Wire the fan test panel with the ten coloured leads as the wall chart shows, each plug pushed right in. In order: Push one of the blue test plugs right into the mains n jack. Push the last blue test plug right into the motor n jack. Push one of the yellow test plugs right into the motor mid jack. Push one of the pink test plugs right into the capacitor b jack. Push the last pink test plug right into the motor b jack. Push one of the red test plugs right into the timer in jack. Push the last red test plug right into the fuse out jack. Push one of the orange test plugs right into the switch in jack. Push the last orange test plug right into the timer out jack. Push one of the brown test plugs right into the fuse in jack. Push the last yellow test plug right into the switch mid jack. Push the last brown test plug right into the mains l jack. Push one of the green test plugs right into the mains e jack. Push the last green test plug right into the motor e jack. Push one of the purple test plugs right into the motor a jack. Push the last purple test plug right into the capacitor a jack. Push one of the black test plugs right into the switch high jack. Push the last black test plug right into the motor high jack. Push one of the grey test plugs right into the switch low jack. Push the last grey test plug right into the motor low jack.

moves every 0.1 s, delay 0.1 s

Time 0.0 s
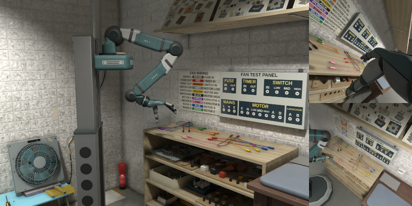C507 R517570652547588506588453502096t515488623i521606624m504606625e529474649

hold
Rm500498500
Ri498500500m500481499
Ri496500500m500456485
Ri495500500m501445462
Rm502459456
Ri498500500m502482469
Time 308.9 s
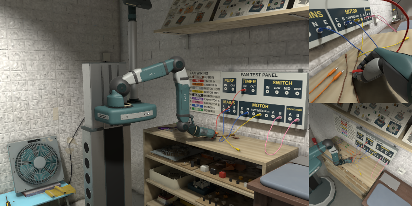C507 R590607672545551573585500447007t517530624i516560625m507544564e531495644

R499501499t499502499i500501500m500500508
R498501497t499507499i501494500m500500505
R498502496t499510498i501491498m500501499
Rm500500497
R499501499i501493498m500500497
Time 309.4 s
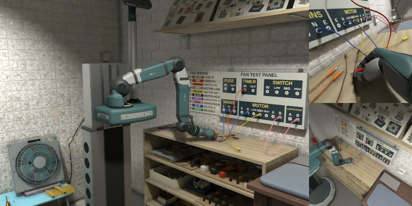C507 R590607671546552572585500447002t517534624i516560625m507544572e531495644

Ri501495499m500500497
R500501500500500500500m500500497
Rt499506498m500500497
hold
Ri500494498m500500497
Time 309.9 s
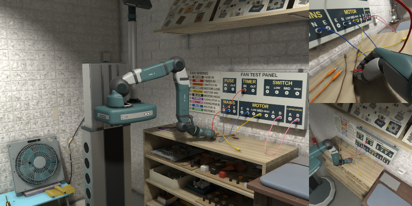C507 R589607671546551572585500447000t517535623i516558624m507544567e532496644

R498499497t499509497i501490497
R494495492500501500500t500510497i502489496m500501498
R493489489500502500500
R493482490t500507498i501493498m500501499
R495484493500501500500t500503499i500497499
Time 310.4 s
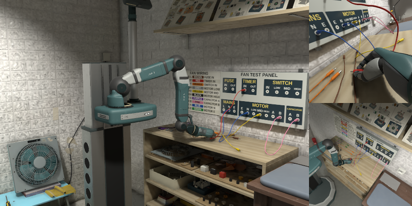C507 R588605668547552572584500445000t516536623i517557624m507544563e531493642

R498492497
Rm500500501
Rt500504499
hold
hold
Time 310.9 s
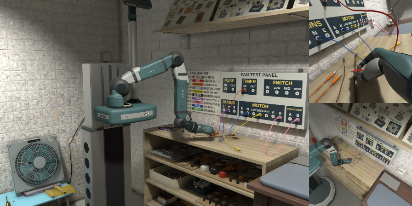C507 R586601666548552571583500445001t516535623i516558624m507545564e529489641

hold
hold
R500498499504502500500
R500496499509504500500
R501494499513505499500
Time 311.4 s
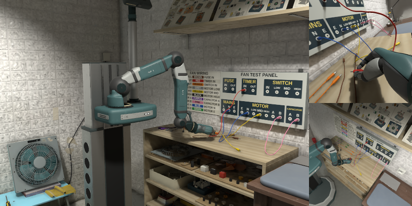C507 R586601666548550572583501444001t516535624i516558624m507545564e529489641

R501492500515506499500
R501492500517506499500
R500492500518506499500
R501492500519506499500
R501492500519505500500
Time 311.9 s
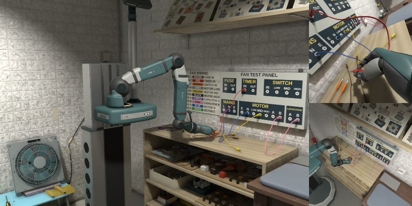C507 R587596666557527578577517438001t516535624i516558624m507545564e530491642

R501491500519505500500
R501489500518504499500
R502487500518504499500
R502485500519503500500
R502478500519503501500
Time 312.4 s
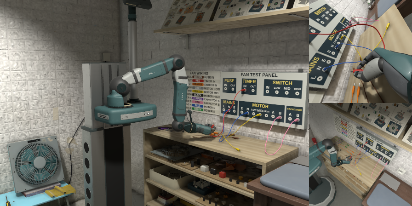C507 R588589666563499577572538442001t516535624i516558624m507545564e531493643

R503470500518503502500
R504459499516503502500t501505499
R504451499514502503500
R504447499513502504500
R505446499513502504500
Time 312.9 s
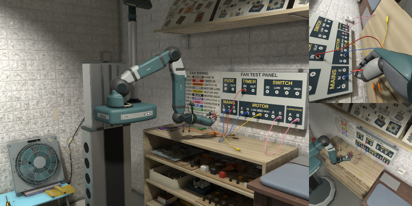C507 R590570666568478570567558453001t516535624i516558625m507545564e524479642

R505446499513502504500
R505446499512502504500t501506498i501494498
R505446499511502504500t500504499i500496499
R506448500508502505500
R507460502499500508500t501505499i501495499
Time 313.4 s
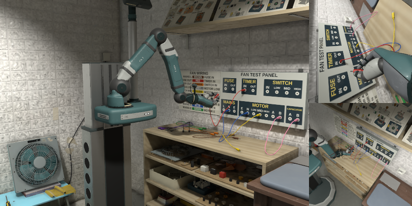C507 R593540665573468561560572466001t517536624i516558625m507545564e504456636

R508473503491499511500t501504499i501495499
R508484504486497512500t501505498i501494498
R508491504485496511500t501507498i501493498
R507495504485495511500t500508498i501491497m500500499
R508497505485494511500t500507498i501493498
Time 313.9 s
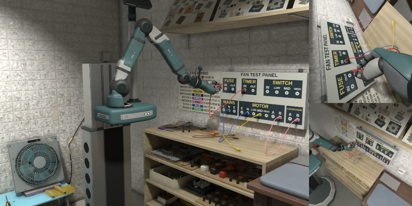C507 R597527667575491566547576456001t517536624i516558625m507545564e487446631

R509497506485493510500t500505498i501495498
R511498507485493511500t500504499
R514499510486492511500m500500501
R518500513487491510500i500496499
R525502519487490510500
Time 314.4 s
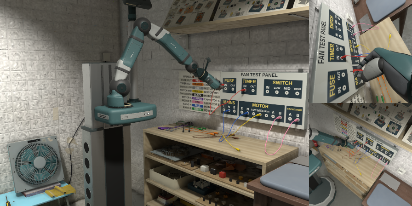C507 R603527671564525572539571441001t517535624i516557624m507545563e486446631

R530505524488490510500
R529509523491492508500t501506498i501494498
R523511518494494505500t501507498i501492498
R514510511497497502500t501509497i502491497m500500499
R506509505t500507498i501493498
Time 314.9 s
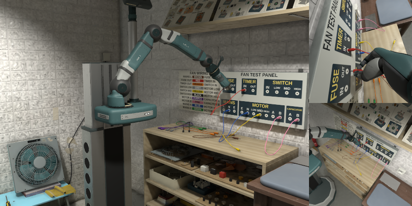C507 R616531682547548575539565434000t517536624i516558625m507545564e501454637

R501505502500500500500t500505498i501495498
R500501500t500505499
Rm500500501
hold
hold
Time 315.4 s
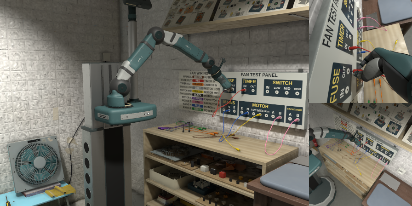C507 R618534683546548575539565434001t517535624i516557625m507545563e503456638

hold
hold
hold
hold
hold
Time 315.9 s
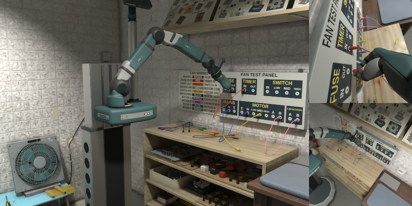C507 R618534683546548575539565434001t517535624i516557625m507545564e503456638

hold
hold
hold
hold
hold
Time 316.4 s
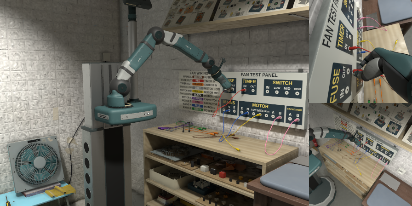C507 R618534683546548575539565434001t517535624i516557625m507545564e503456638

R502499501498497500500
R503498502496495500500
R503499502496496500500t500505498i500496499
R503500502m499500501
R503500502t500504499
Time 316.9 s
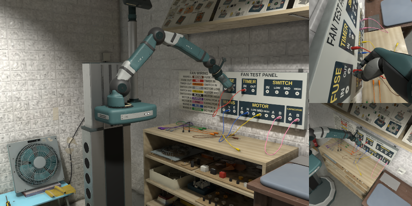C507 R619534684542552575542562434001t517536624i516558625m507545564e504457638

R502500502500500500500
R501500502
R501499502
hold
hold
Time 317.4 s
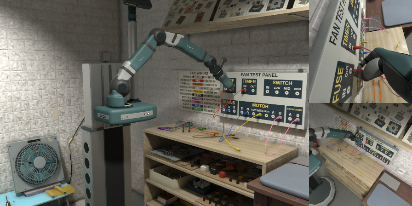C507 R620534685542552575542562434001t516536624i516558625m506545565e505458638

hold
hold
hold
hold
hold
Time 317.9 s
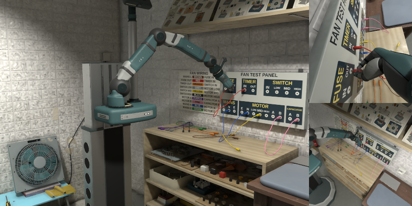C507 R620534685542552575542562434001t516536624i516558625m506545565e505458639

hold
hold
R501500501
R502500501
R502500501
R502500502t502505498i501494498
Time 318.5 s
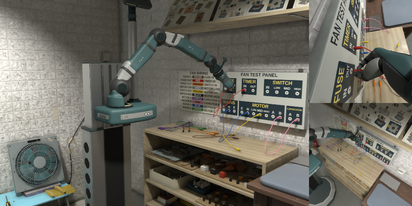C507 R620533685542552575542562434001t516536624i516558625m506545565e505458639

Rt502507498i501493498
Rt502508498i501492498m500500499
Rt502508498i502491497
Rt502509497i502489496
Rt502510497m500500499
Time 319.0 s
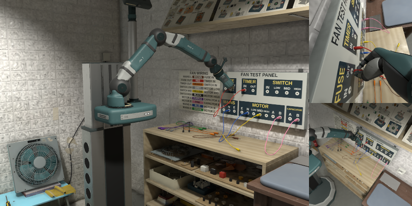C507 R621533685541552575542562434000t516537624i516557625m506545564e506458639

hold
Rt502511496i501488496
R502501502t503512496i502488496
hold
R502500502i502487495
R502500502500500500500
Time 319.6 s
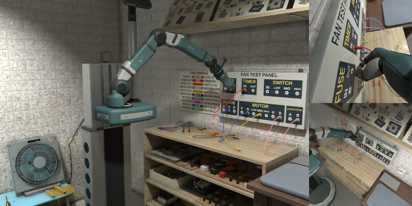C507 R621533685541552575542562434000t516537624i516557625m506545563e506459639

hold
R502501502
hold
hold
R501500501
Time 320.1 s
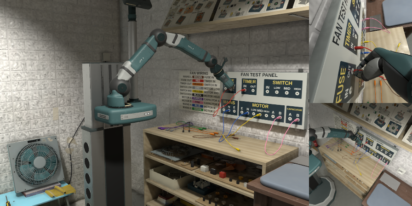C507 R621533686541552575542562434000t517537624i516557625m506545563e506459639

hold
hold
hold
R502500502
hold
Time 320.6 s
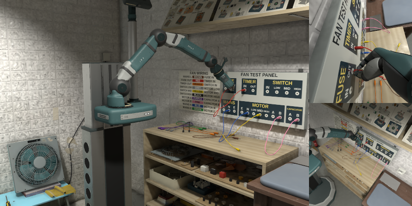C507 R621533686541552575542562434000t517537624i516557625m506545563e506459639

hold
R502501502
hold
hold
R500500500
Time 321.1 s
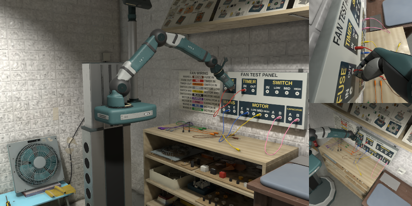C507 R621533686541552575542562434000t516537624i516557625m506545563e507459639

hold
hold
R501500501
R500500500
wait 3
Rt502511496
Rt501505498i501494498
Rt500499500i500501500
Rt500498500i500502500
Rt500497500i499503500
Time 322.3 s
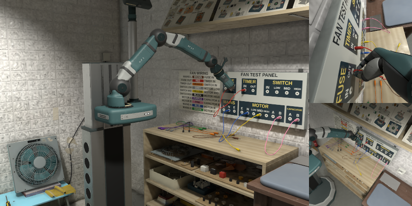C507 R621533686541552575542562434000t517536624i516557625m506545563e506459639

hold
Ri500502500
Rt500499500m500499503
Rt499498500i500502500m500500504
R497501498500499498500m500497506
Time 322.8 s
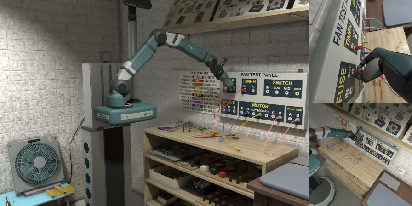C507 R621533686541552575542562434004t516533624i516561625m506544563e506459639

R493502495500498494500m500500507
R490503492499497492500m500500505
R489503492499497491500m500501504
R492502494500498494500
Rm500500502
